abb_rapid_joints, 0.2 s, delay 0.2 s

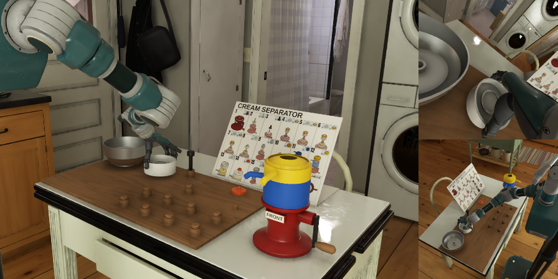R joints 51 15 -83 71 18 -65 80, 603 19 819, -1 0 -100, 99 -14 -1, 96, tips -4 -13 118, 23 110 118, 3 115 118, -15 113 115, -31 125 83. Torso joints 815. Camera -517 -962 1329, 80 53 -27, 56 -83 2
MoveAbsJ [51.3,14.7,-82.8,71.0,17.7,-64.7,80.0], vmax, fine, tool0;
g_MoveTo 96.0;
Set_thumb [-4.0,-13.2,118.4];
Set_index [23.2,110.2,117.9];
Set_middle [3.3,114.9,117.6];
Set_ring [-15.1,112.9,114.7];
Set_little [-30.7,125.0,83.4];
Set_torso [815.1];

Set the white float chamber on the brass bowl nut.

MoveAbsJ [57.1,22.2,-80.2,86.8,24.1,-76.5,79.3], vmax, fine, tool0;
g_MoveTo 95.2;
Set_thumb [-4.1,6.5,123.1];
Set_index [22.4,100.9,120.4];
Set_middle [2.7,106.5,119.9];
Set_ring [-14.2,101.0,117.7];
Set_little [-30.6,125.0,83.4];
